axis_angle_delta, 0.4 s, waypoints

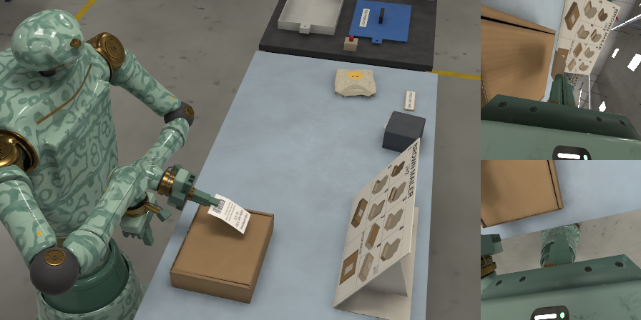R 337 -128 169, 10 8 -99, 5 -100 -7, 0. L 441 63 148, 95 6 -31, 31 2 95, 0. Base. Camera 907 -1054 1366, -25 71 -66, 95 32 -1

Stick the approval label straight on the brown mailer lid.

right position: -0.1 0.0 0.0
left position: 0.0 0.0 0.0; rotation: 0.22 -0.28 -0.93 0.1; gripper: 0.0
base: -1.2 -5.3 0.0
